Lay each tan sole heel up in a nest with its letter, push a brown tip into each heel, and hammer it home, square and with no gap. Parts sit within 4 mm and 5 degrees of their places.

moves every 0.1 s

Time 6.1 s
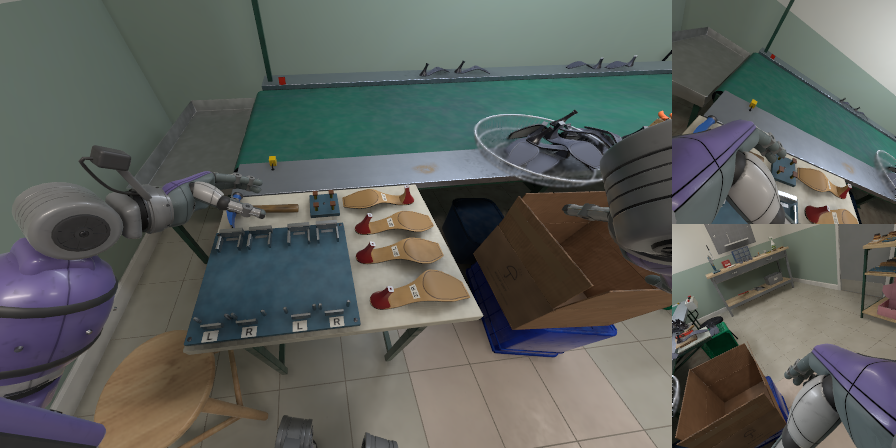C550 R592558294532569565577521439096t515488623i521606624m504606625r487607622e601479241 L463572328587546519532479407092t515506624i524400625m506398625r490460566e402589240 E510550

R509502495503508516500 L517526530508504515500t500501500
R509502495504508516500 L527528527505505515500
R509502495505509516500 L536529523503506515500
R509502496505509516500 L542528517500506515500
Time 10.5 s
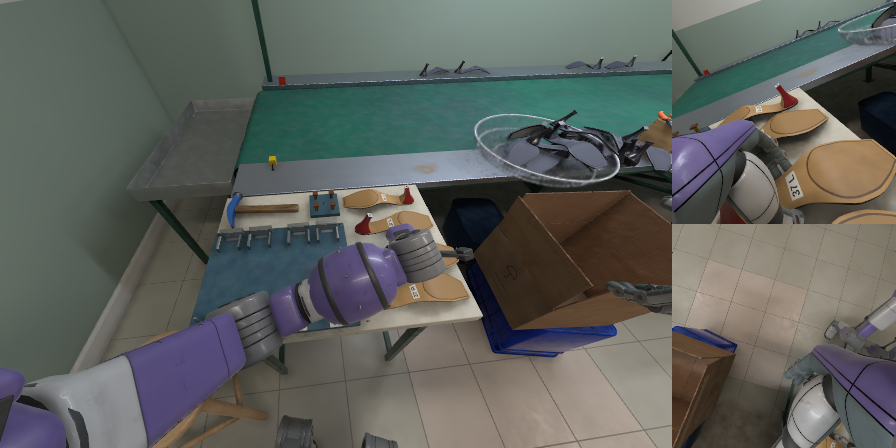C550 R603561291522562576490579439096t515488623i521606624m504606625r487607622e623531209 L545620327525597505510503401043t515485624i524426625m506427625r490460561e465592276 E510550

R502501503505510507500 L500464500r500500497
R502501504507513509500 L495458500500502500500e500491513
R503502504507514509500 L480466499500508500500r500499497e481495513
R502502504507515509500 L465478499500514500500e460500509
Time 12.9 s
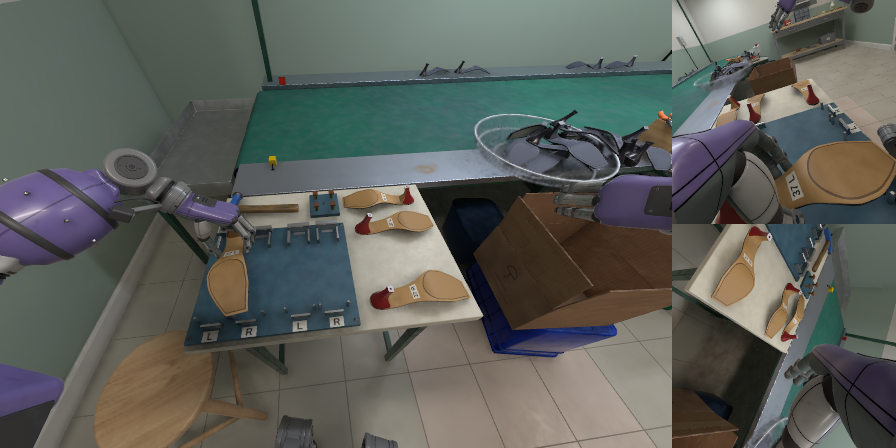C550 R607563310562558552423532555096t515488623i521606624m504606625r487607622e613567216 L440605321510596473403504477043t515485624i524426625m506427625r490457555e384557263 E510550

R499500508506510509500 L471511498499513500500t502488498
R499500506504507506500 L487517499499507500500
R500501504502504503500 L496513499
R500500501
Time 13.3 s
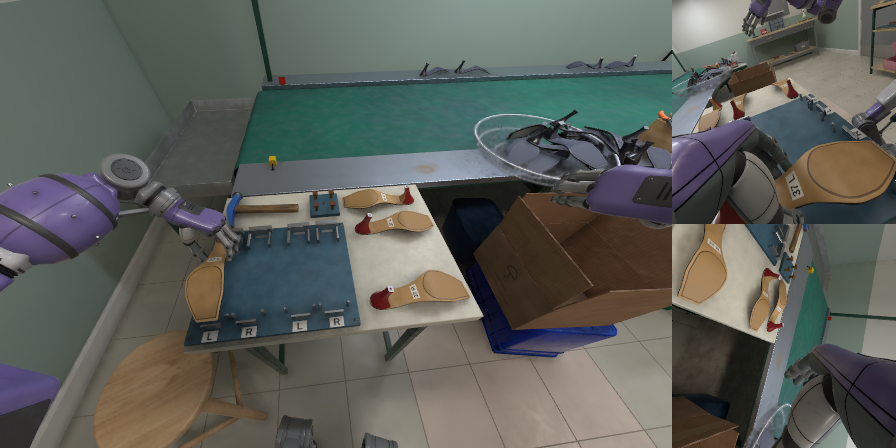C550 R606564312563561549428521566096t515488623i521606624m504606625r487607622e611570218 L431611320507596472401505490043t516485624i524426625m506427625r490457555e385559264 E510550

hold
hold
L500507502499500501500
L500513504497500501500
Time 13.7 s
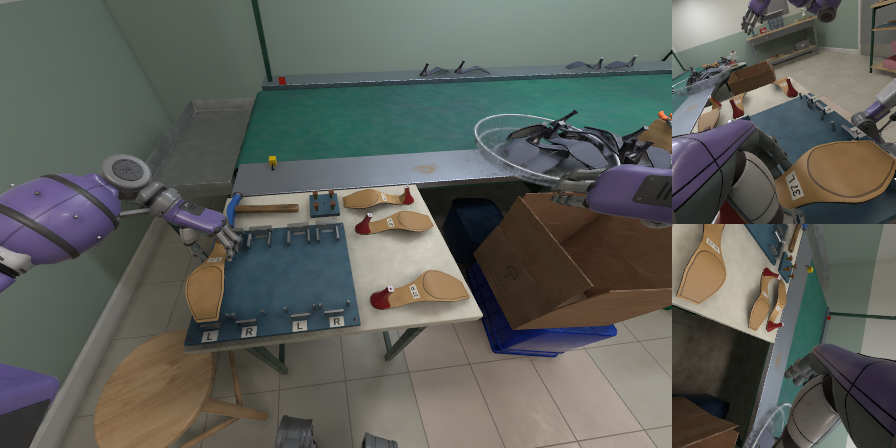C550 R606564312563561549428521566096t515488623i521606624m504606625r487607622e611570218 L431612320507595471401504490043t516485624i524426625m506427625r490457555e386560265 E510550

L500514503
L500512501
L499511500
L500510500
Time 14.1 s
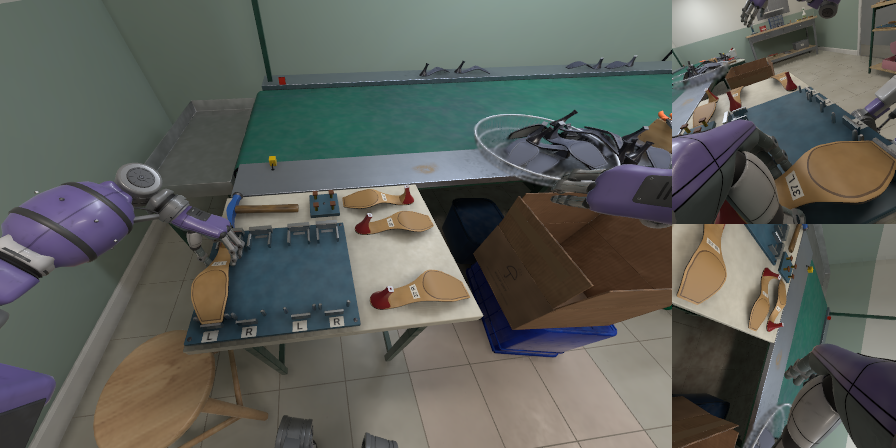C550 R606564312563561549428521566096t515488623i521606624m504606625r487607622e611570218 L431617321506595469401503490043t516485624i524426625m506427625r490457555e388563267 E510550

L500506500
hold
hold
hold
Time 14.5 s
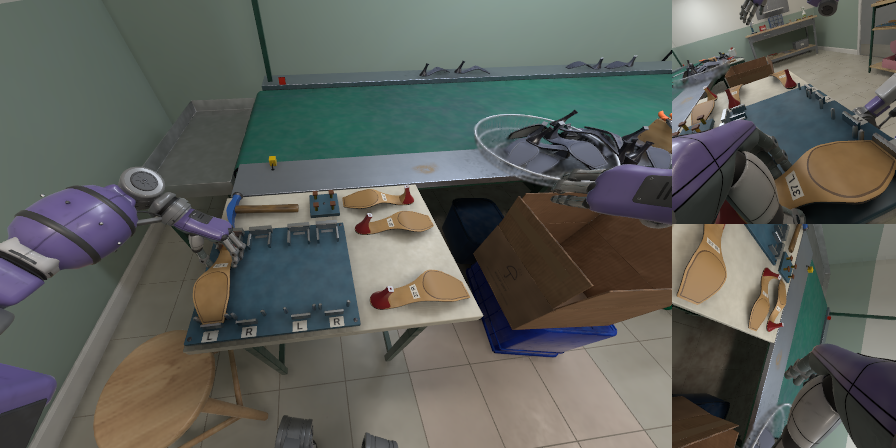C550 R606564312563561549428521566096t515488623i521606624m504606625r487607622e611570218 L431619321506595469401503490043t516485624i524426625m506427625r490457555e389564267 E510550

R500500502502503502500 L500500500t500494500i499504500m500502500
R500500505504506505500 Lt499500500i500501500m500501500
R499500508507509508500 Lt500501500i500499500m500499500
R499500510508511509500 L500497500t500501500i500498500m500498500
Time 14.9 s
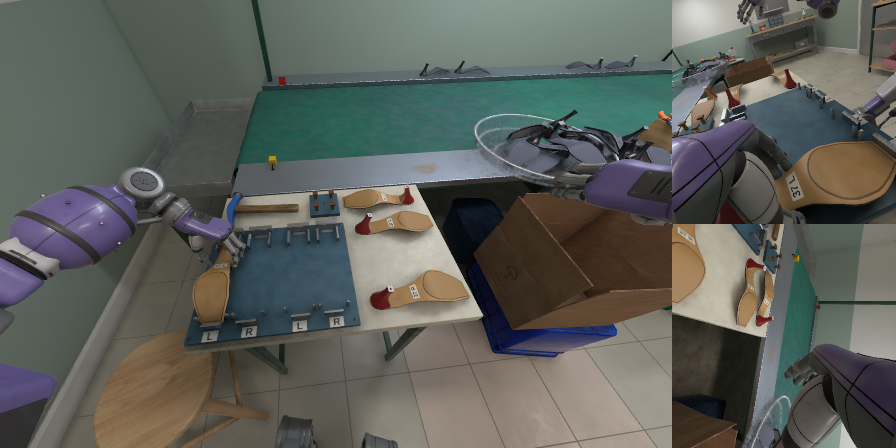C550 R606564315562563547434510574096t515488623i521606624m504606625r487607622e609573220 L431619321506595469401503490046t515487624i524425626m506426625r490457555e389564267 E510550

R499501511509512510500 L500487500t501501500i500497500m500497500
R499500511510513511500 L501475500t501502500i500497500m500497500
R499500511510512510500 L508466498500497500500t500508500i500491500m500490500r500501504
R498500511510512510500 L515463497500493500500t500512500i500486500m500485500r500501505
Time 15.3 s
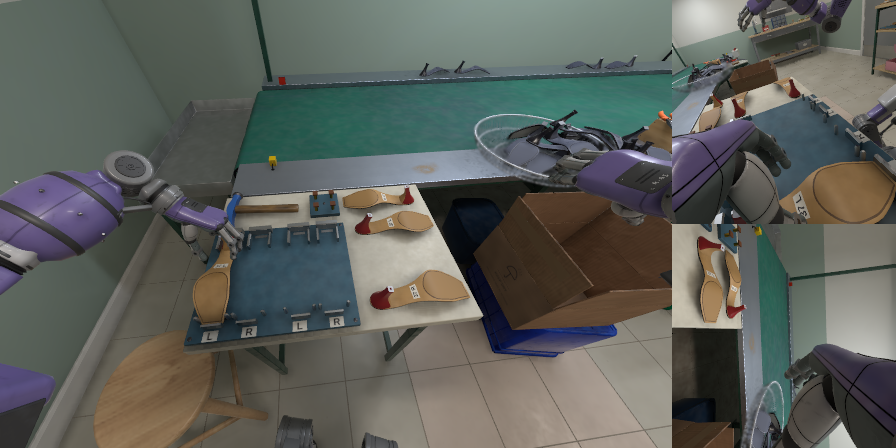C550 R606564320561566545449489585096t515488623i521606624m504606625r487607622e603580224 L433608321507595469401503487058t515491624i524418626m506419625r490458557e386560266 E510550

R498500511510512510500e479519512 L527473495500488500500t499516500i500483500m500482500r500501505e489484491
R499500511510512510500e478519513 L538486493500483501500t500514500i500484500m500483500r500501506
R499501511510512510500 L543496492500481500500t500508500r500501505
R499501511510512511500 L544499491501481500500r500501504
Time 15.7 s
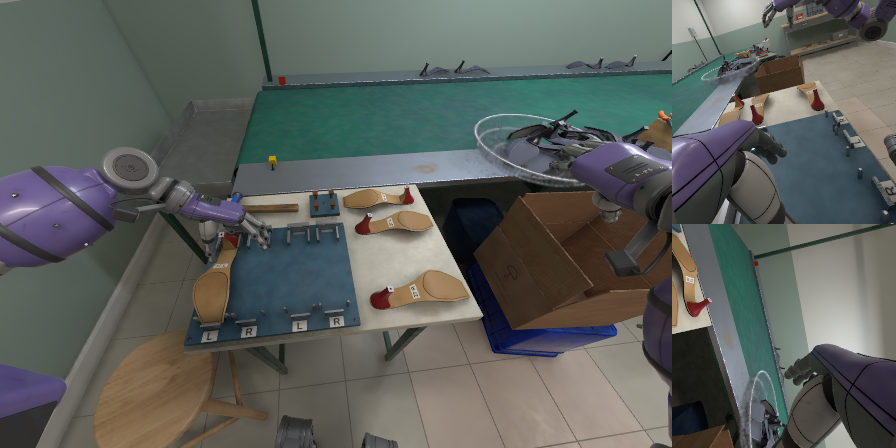C550 R605564324558568544468470590096t515488623i521606624m504606625r487607622e594587229 L449602318513595472407502463092t515507624i524400626m506400626r490459564e382555262 E510550

R498500511510512510500 L543500492501481500500
R498500511511512510500 L544500492501480500500
R499500510511511510500 L543501492500480500500r500500501
R499500510510511510500 L543501491500481500500
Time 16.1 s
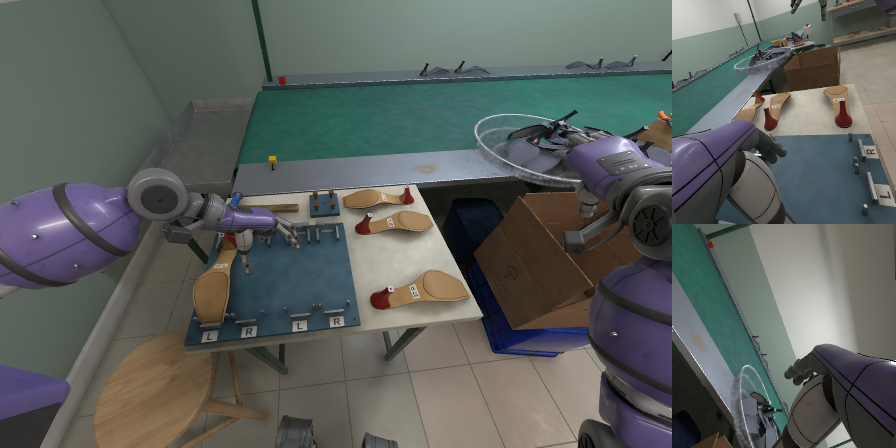C550 R605564329555570545489452587096t515488623i521606624m504606625r487607622e584594234 L468602314519596477421501438092t515507625i524399626m506399625r490460566e383557262 E510550

R498500510509511509500 L544500491501481500500
R498500509508510508500 L544499492501481500500
R499501506506507506500 L543500492501481500500
R500500504505505504500 L543500492501480500500
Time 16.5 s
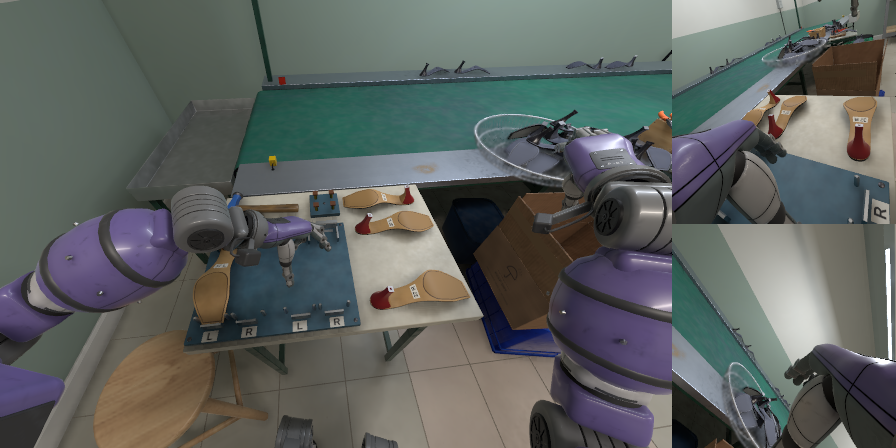C550 R604564332553571546506443582096t515488623i521606624m504606625r487607622e574597239 L487602310524596484441501419092t515507625i524400626m506399625r490460566e392570266 E510550

R500500502 L543500493501480500500
R500500501 L543500493501480501500
L543500492501481501500
L544500492501481501500
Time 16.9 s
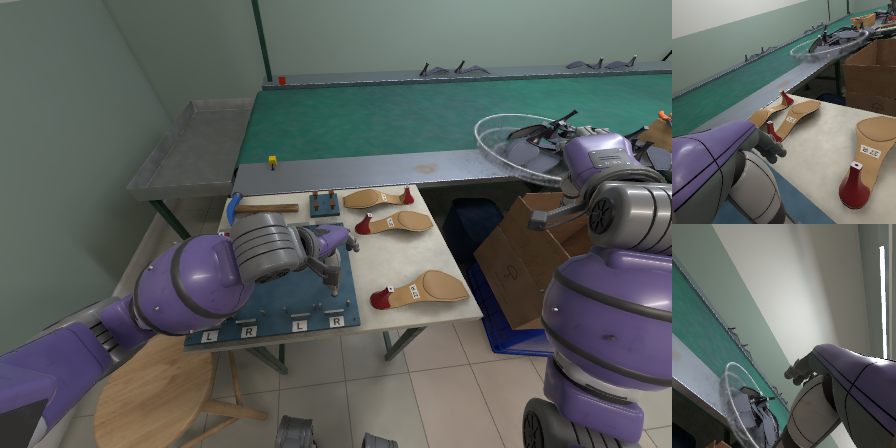C550 R604564333553571546508442581096t515488623i521606624m504606625r487607622e572597240 L506602307527596493467502406092t515507625i524400626m506399625r490460566e414587270 E510550

L544499492501481501500
L543500492500481501500
L544500492501480500500
L544501491501481501500e562506499
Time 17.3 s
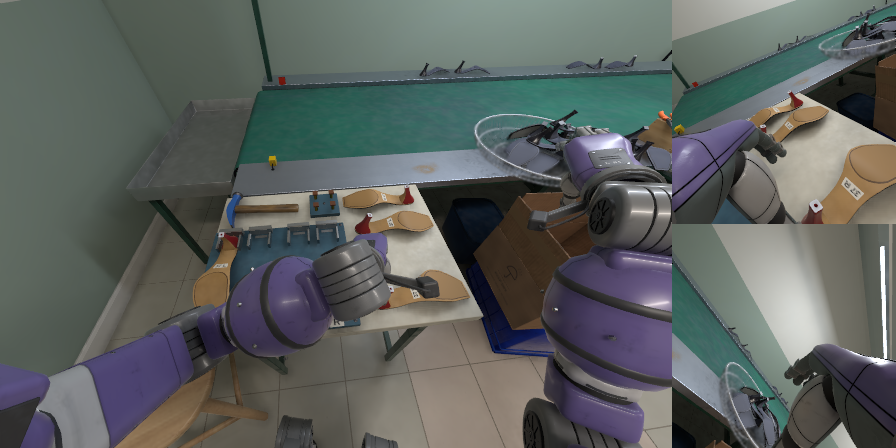C550 R604564333553571546508442581096t515488623i521606624m504606625r487607622e573597240 L525602304527596501495502400092t515507625i524400626m506399625r490460566e443596272 E510550

L544505491501482501500e558502497
L540510493501484501500e549500492
L525517496500490500500e527502490
L511521499500496500500e505504492
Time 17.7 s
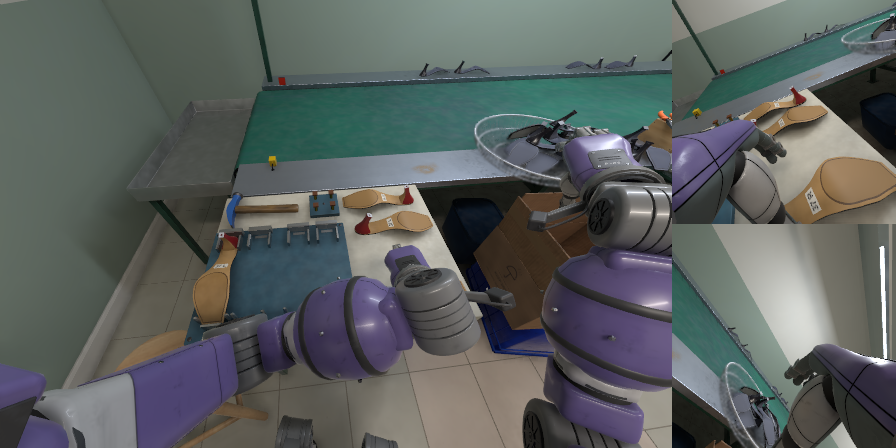C550 R604565333553571546508442581096t515488623i521606624m504606625r487607622e572597240 L538608302525597506515503401092t515507625i524400626m506399625r490460566e463597269 E510550

L502515500
hold
hold
hold
L502508501t500495500i500504500m500505500
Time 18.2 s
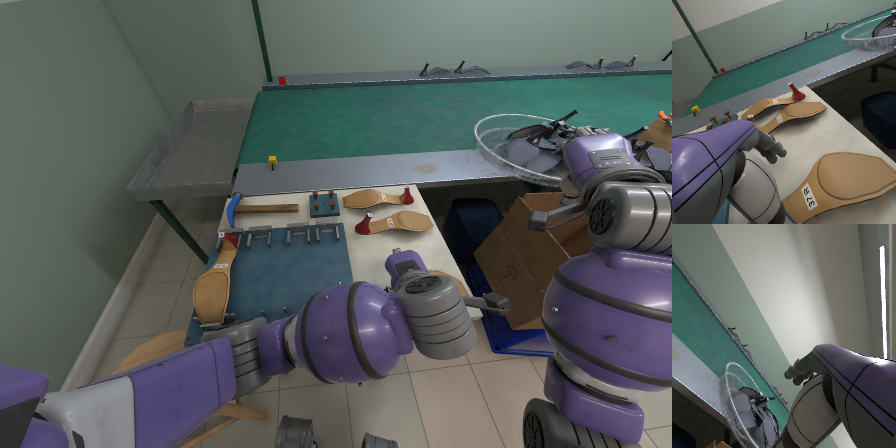C550 R604564333553571546508442581096t515488623i521606624m504606625r487607622e572597240 L539610302525597507515503401092t515507625i524400626m506399625r490460566e462597268 E510550

L504516501t500489500i500510500m500511500
L505521501t500489500i500510500m500512500
L505520502t500490500i500509500m500512500
L504519501t500490500i500509500m500512500
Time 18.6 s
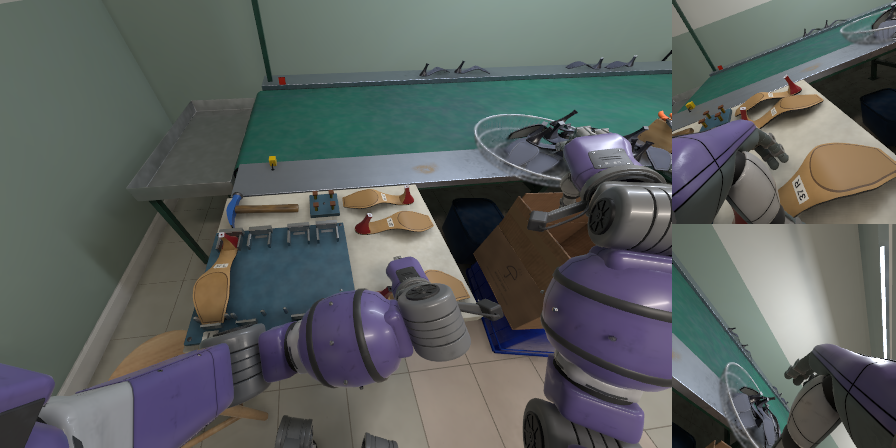C550 R604564333553571546508442581096t515488623i521606624m504606625r487607622e573597240 L541618302525597507515503401069t515495625i524411626m506412625r490460566e462598265 E510550

L504516501t500489500i500509500m500512500
L502509500t500490500i500509500m500512500
L501502500t500491500i500510500m500511500
Lt500491500i500511500m500502500
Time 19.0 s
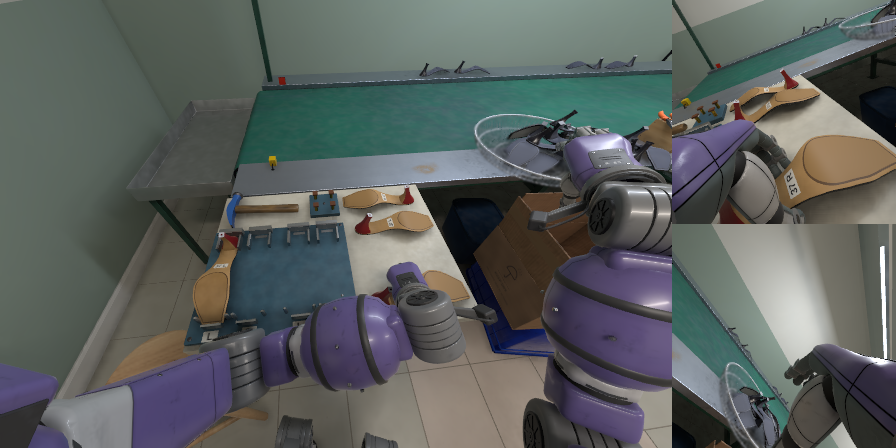C550 R604564333553571546508442581096t515488623i521606624m504606625r487607622e573597240 L542622302525597507515503401045t515484625i524422626m506426626r490460566e461599264 E510550

Lt500499499i500500499m500500499
Lt500494499i499500499m500502499r500500498
Lt501490498i499503499m500505498r500500497
hold
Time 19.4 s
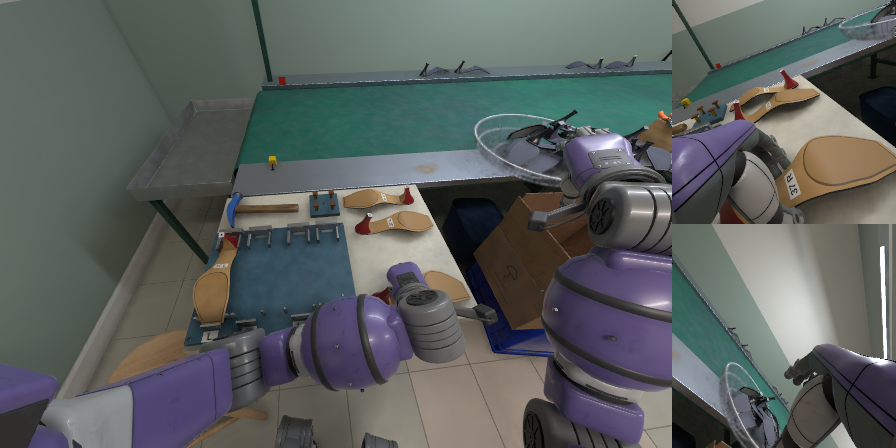C550 R604564333553571546508442581096t515488623i521606624m504606625r487607622e573597240 L542622302525597506515503401044t515483624i523422625m506426625r490460564e461599264 E510550

Lt501489498i500507499m500508498r500500497
L500498500i500507499r500500497
L500488500e502497506
L499476500t501488498r500500497e504495509
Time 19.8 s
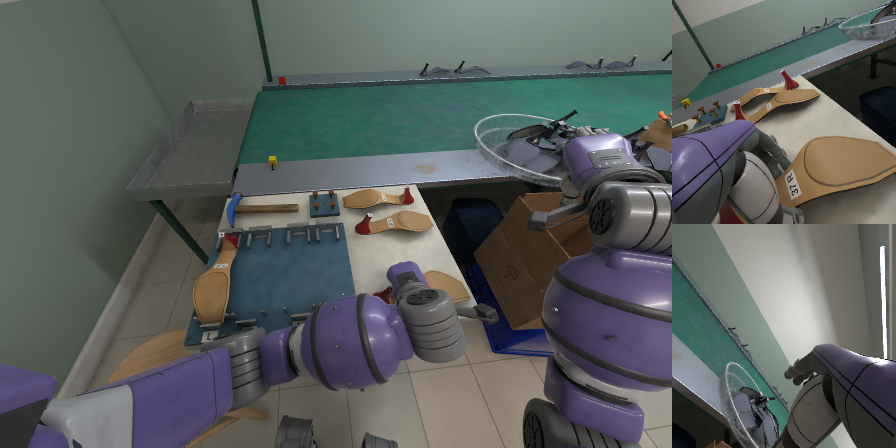C550 R604564333553571546508442581096t515488623i521606624m504606625r487607622e573597240 L542620302525597507515503401043t515483624i524424625m506427625r490459561e462599265 E510550

L493467502500503499500e499494512
L485466504500507500500
L475476506500512500500m500506499r500499497
L468489507500517500500
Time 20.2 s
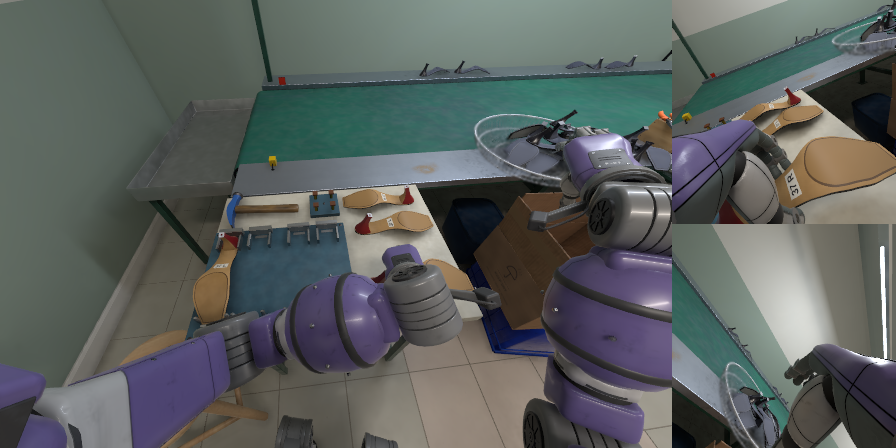C550 R604564333553571546508442581096t515488623i521606624m504606625r487607622e572597240 L536608304526597504505503400043t515483624i524424625m506427625r490459558e457597270 E510550

L464497508500519500500
L464499508499518500500r500499499e445491507
L464499508499518500500e445487506
L464499509500518499500e444483503
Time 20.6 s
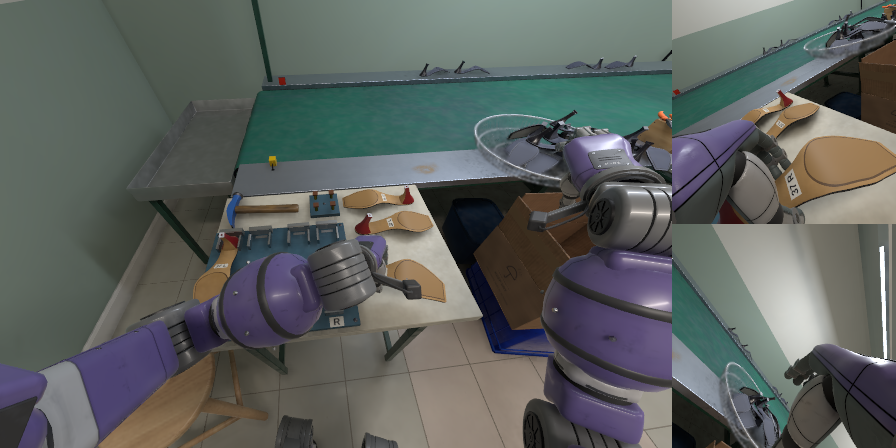C550 R604565333553571546508442581096t515488623i521606624m504606625r487607622e572597240 L520607307526597496477502403043t515483624i524424625m507427625r490458556e434593273 E510550

L465500508500518499500
L464499509500518500500
L465500508500518500500
L465500508499518500500
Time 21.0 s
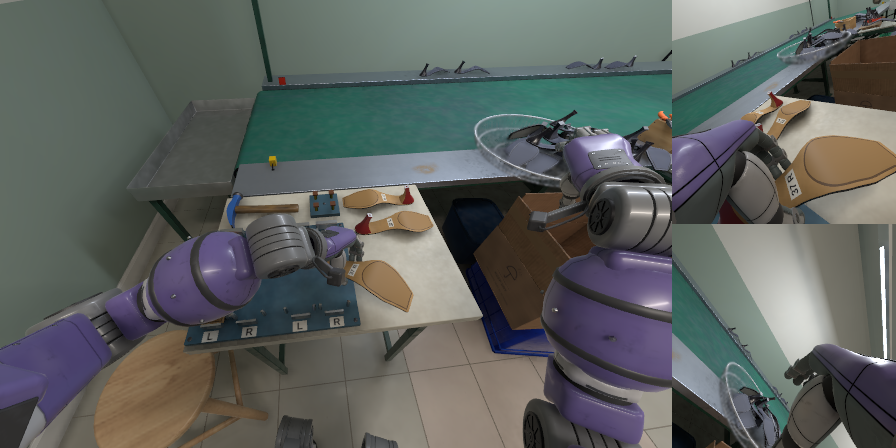C550 R604565333553571546508442581096t515488623i521606624m504606625r487607622e572597240 L505607310524597490451503413043t515483624i524424625m507427625r490458556e411583273 E510550

L464500508499518500500
L464499509500518500500
L465499508500518499500
L464499508499518499500
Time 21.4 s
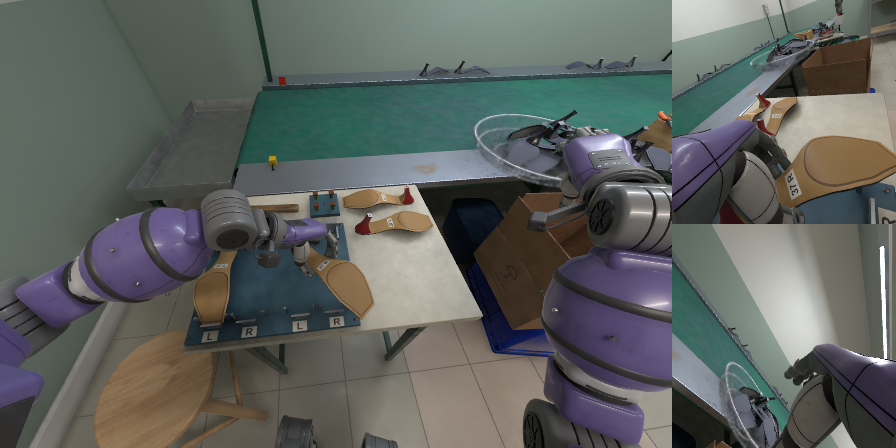C550 R604565333553571546508442581096t515488623i521606624m504606625r487607622e572597240 L489607314521596484430503429043t515483624i524424625m507427625r490458556e395570270 E510550

L465499508499518500500
L465499508500518500500
L465500508500518500500
L465500507499519500500
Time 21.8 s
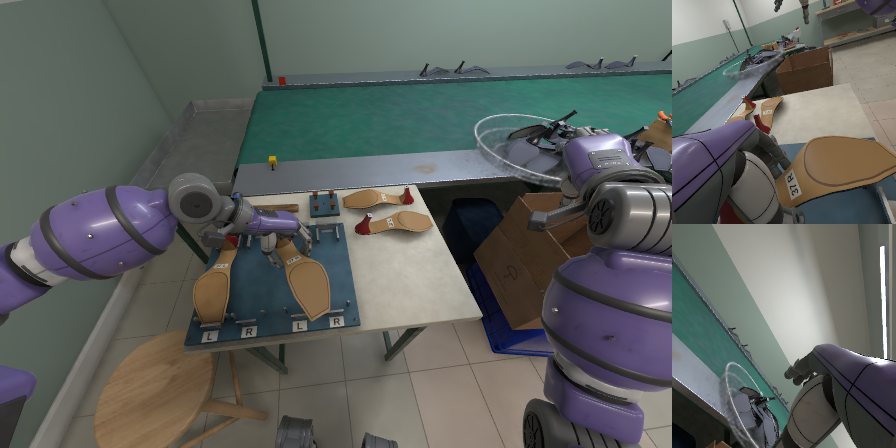C550 R604565333553571546508442581096t515488623i521606624m504606625r487607622e572597240 L473607317516596478414503450043t515483624i524424625m507427625r490458556e388560269 E510550

L465500507499519500500
L465499508500519500500
L466500507500518500500
L468501507500517500500
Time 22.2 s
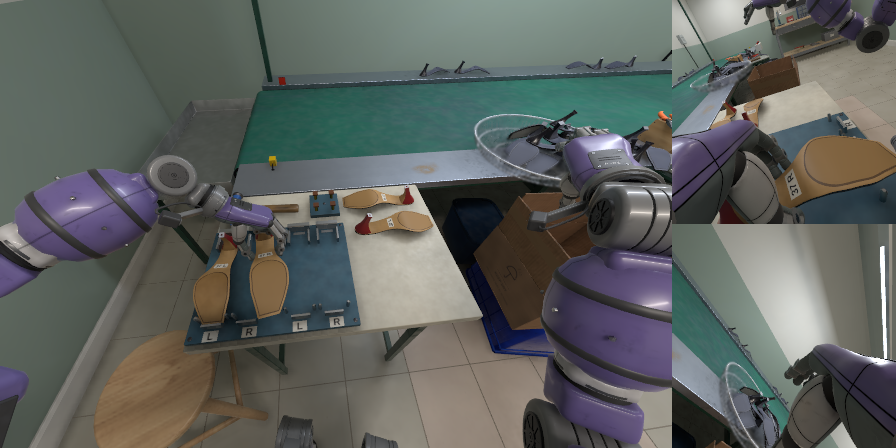C550 R604565333553571546508442581096t515488623i521606624m504606625r487607622e572597240 L458607321510596474403503475043t515483624i524424625m507427625r490458556e388558269 E510550

L476508505500513500500
L486513503500508500500
L495511501
L498504500
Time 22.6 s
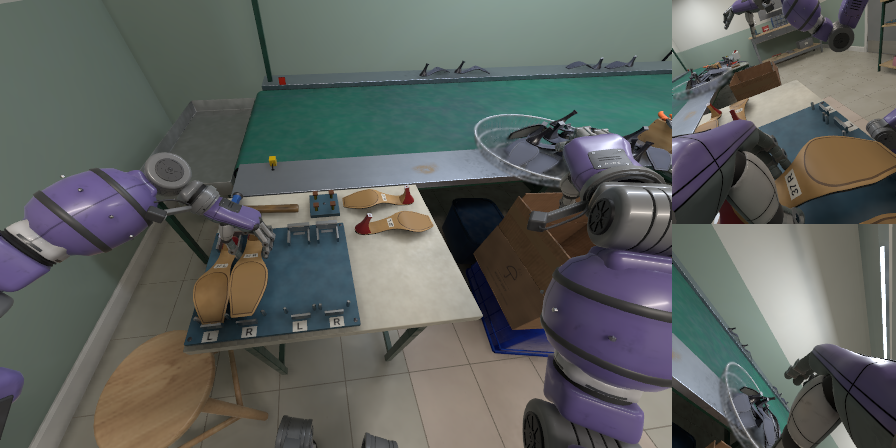C550 R604565333553571546508442581096t515488623i521606624m504606625r487607622e572597240 L451611322507596473401504488043t515483624i524424625m507427625r490458556e389560271 E510550

hold
hold
L501506502500500501500
L501512503501499502500
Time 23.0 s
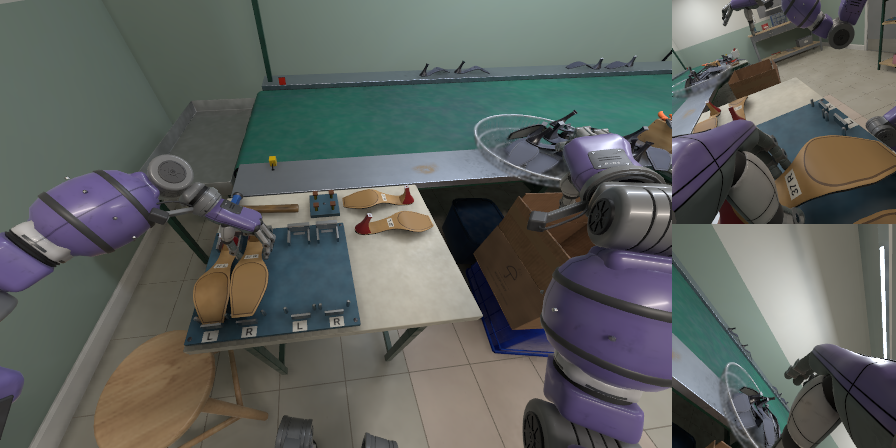C550 R604565333553571546508442581096t515488623i521606624m504606625r487607622e572597240 L451613323506596473401503488043t515483624i524424625m507427625r490458556e390560271 E510550

L501514502
L500513501
L500512500
L500510500
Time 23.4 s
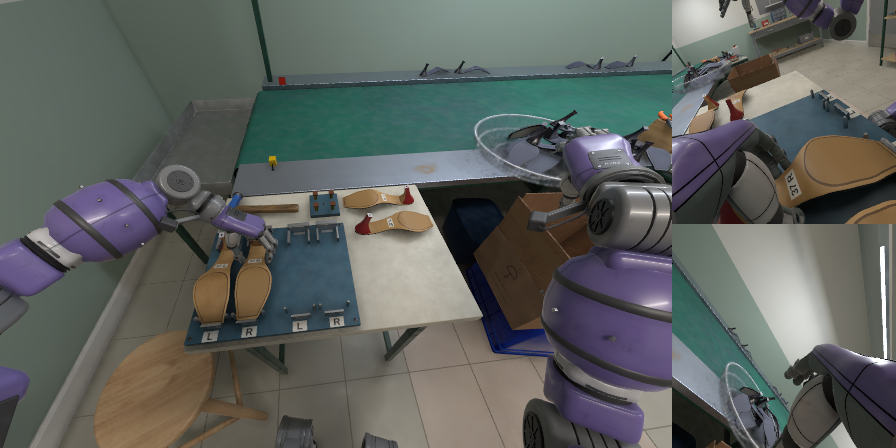C550 R604565333553571546508442581096t515488623i521606624m504606625r487607622e572597240 L451618323505596474401502487043t515483624i524424625m507427625r490458556e391563271 E510550

L500506500
hold
L500500500
hold
Lt501491499i500504500m499505499r500499500
Lt500497500i500501500m500502500r500499500
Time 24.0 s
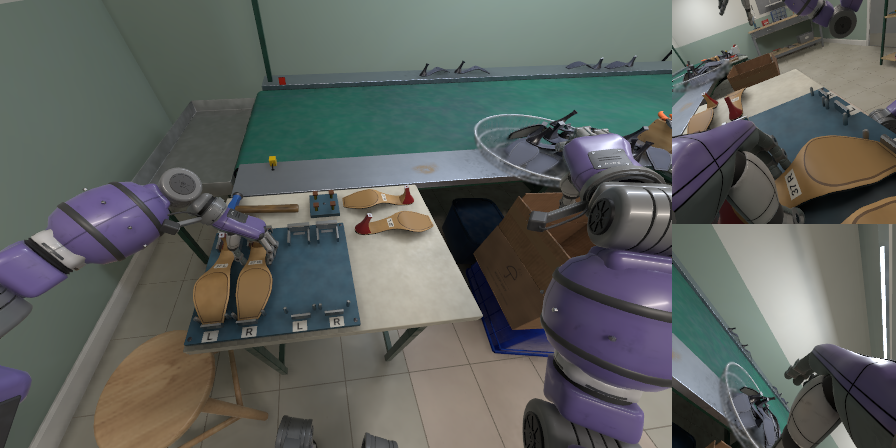C550 R604565333553571546508442581096t515488623i521606624m504606625r487607622e572597240 L451619323505596474401502487043t516483624i524424625m506427625r490457556e391563271 E510550

Lt500501500i500499500m500499500r500501500
L500500500t500501500i500499500r500501500
Lt500502500i500498500m500498500
Lt500502500i500497500m500497500
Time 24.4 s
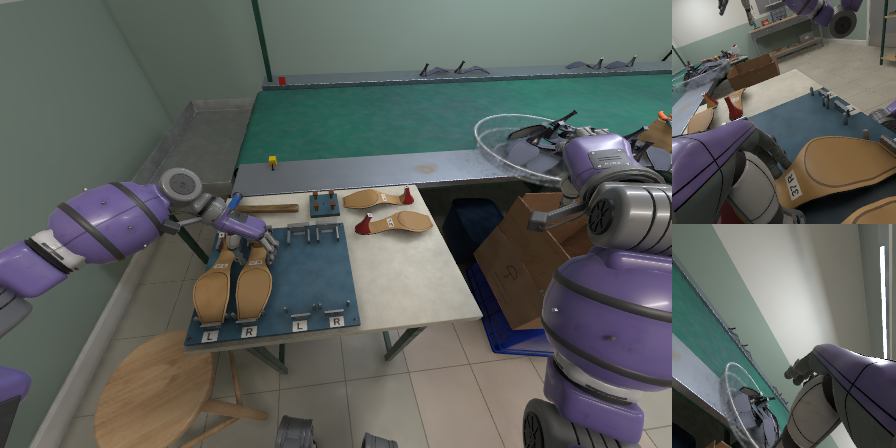C550 R604565333553571546508442581096t515488623i521606624m504606625r487607622e572597240 L451619323505596474401502487047t515485624i524422626m507425626r490458556e391563271 E510550

Lt500505500i500494500m500493500r500500502
Lt500510500i500490500m500487500r500501505
Lt500514500i500486500m500484500r500501505
Lt500517500i500484500m500482500r500501506
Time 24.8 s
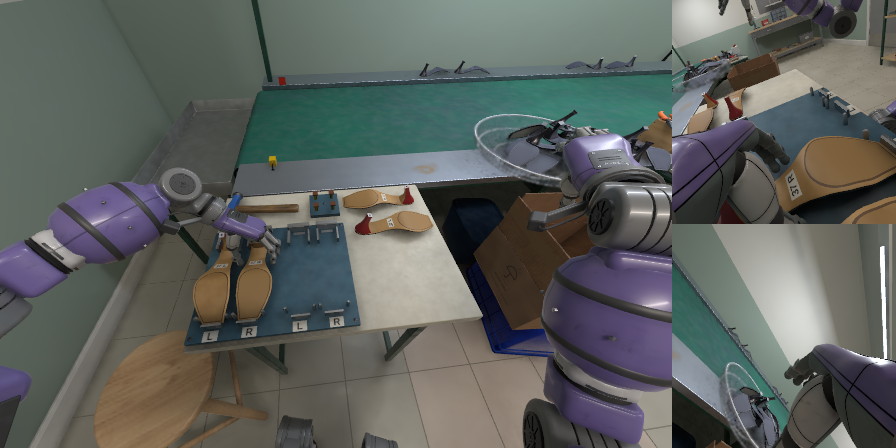C550 R604565333553571546508442581096t515488623i521606624m504606625r487607622e572597240 L451619323505596474401502487068t515495625i524411626m507413626r490459560e391563271 E510550

Lm500487500r500501505
Lm500493499r500501504
hold
Lr500500501
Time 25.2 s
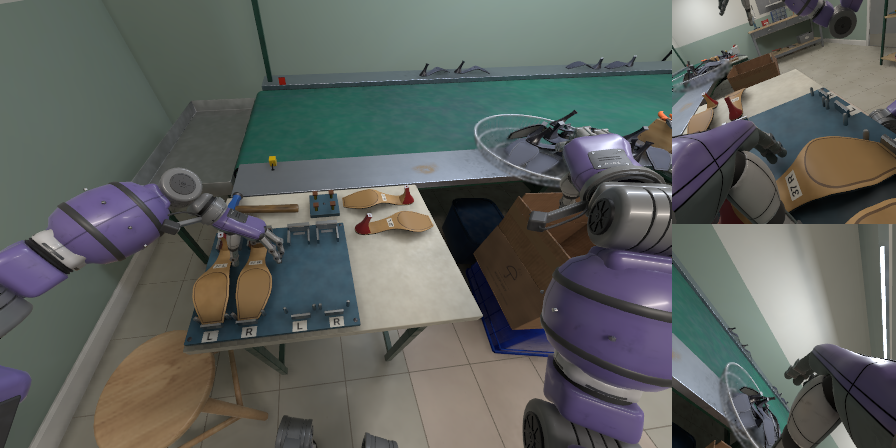C550 R604565333553571546508442581096t515488623i521606624m504606625r487607622e572597240 L451619323505596474401502487090t515505625i524400626m507400625r490460565e391563271 E510550

L499498500t500503499
L499488500e496492501
L501476500t500504499e494488501
L506466502500497500500e494487502
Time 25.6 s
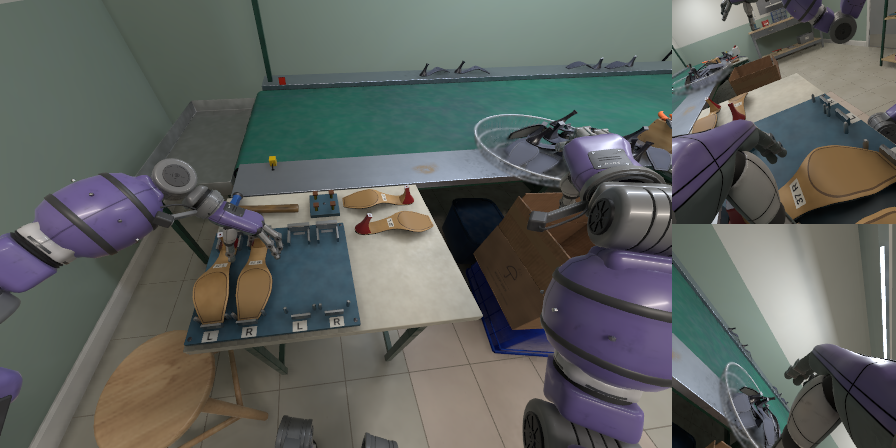C550 R604565333553571546508442581096t515488623i521606624m504606625r487607622e572597240 L451612323505597474401502487093t515508624i524400626m507400625r490460566e390561271 E510550

L512463504500493499500t500501500e496488503
L520473508500488499500t500499500
L528485511500484500500t500498500
L532495512500482500500
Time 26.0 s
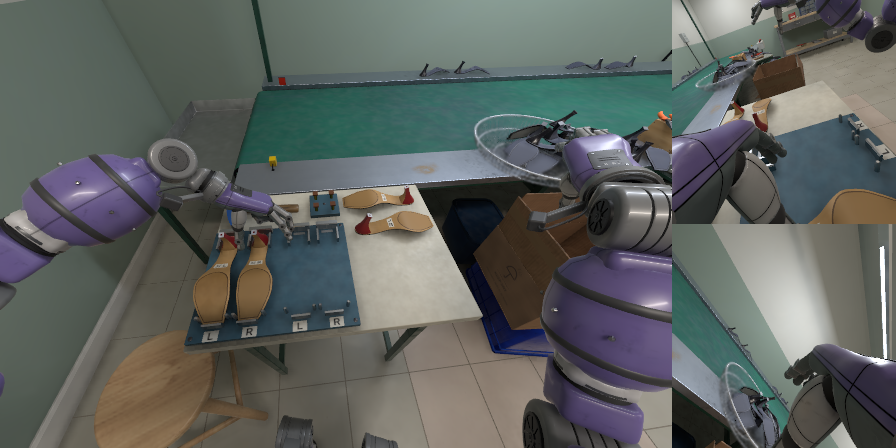C550 R604565333553571546508442581096t515488623i521606624m504606625r487607622e572597240 L461602327510597476405502468092t515507624i524400626m507400625r490460566e390558273 E510550

L533498512500481500500
L532500511500482499500
L532500512500482499500
L532500512500481500500
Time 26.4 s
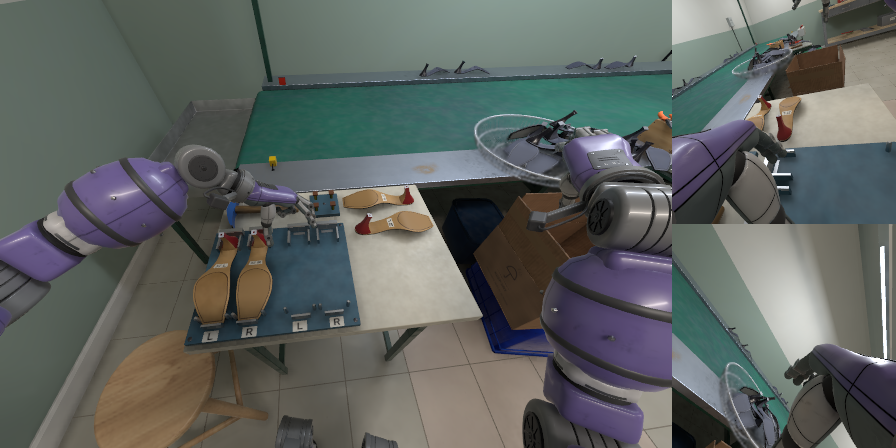C550 R604565333553571546508442581096t515488623i521606624m504606625r487607622e572597240 L475602332517596479418502443092t515507624i524400626m507400625r490460566e394562277 E510550

L533500511501481500500
L533500511501481500500
L532500512500482500500
L533500512500481499500
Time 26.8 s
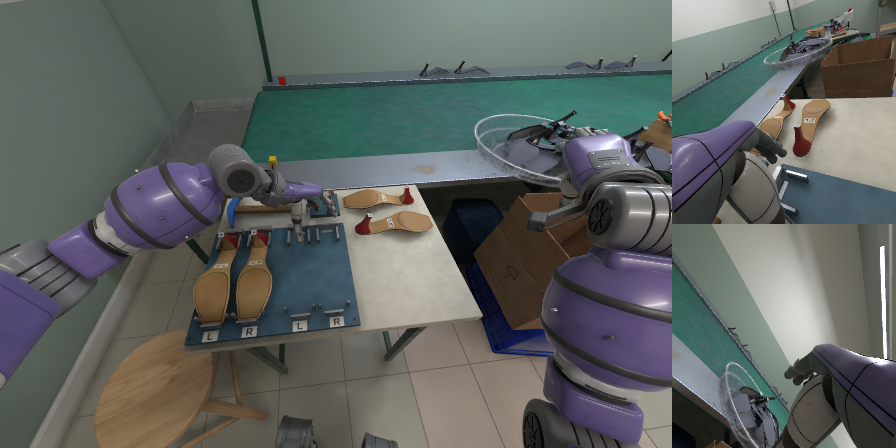C550 R604565333553571546508442581096t515488623i521606624m504606625r487607622e572597240 L490602337521596485436502423092t515507624i524400626m507400625r490460566e402567282 E510550

L533500512500481500500
L532500511501481500500
L532500512501481500500
L533500511501481500500
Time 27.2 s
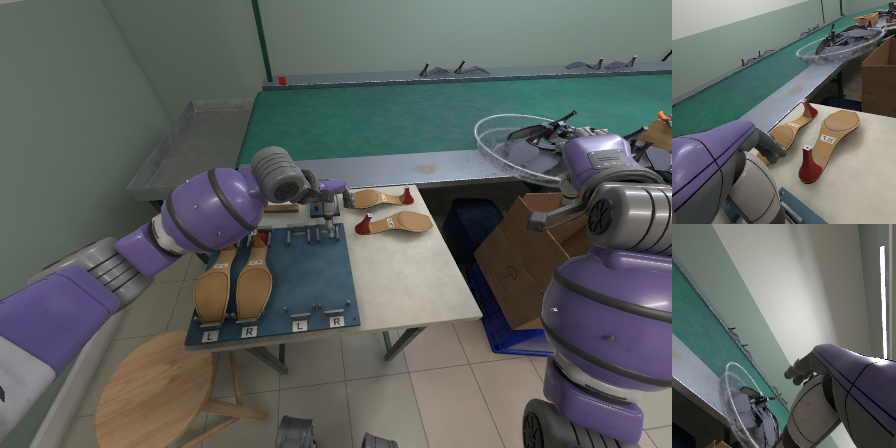C550 R604565333553571546508442581096t515488623i521606624m504606625r487607622e572597240 L504602343525596492460502408092t515507624i524400626m507400625r490460566e416573287 E510550

L532500511500482500500e538509513
L533500512500481500500e541507513
L533500512501481500500
L534500511501481500500
